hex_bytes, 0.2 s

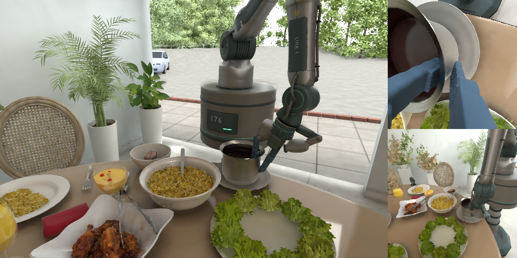R 211 373 678, -30 93 20, 79 36 -50, 12. Camera 438, 0 34 94, 100 1 0

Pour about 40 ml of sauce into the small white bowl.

7FF7D7795800800800EA3
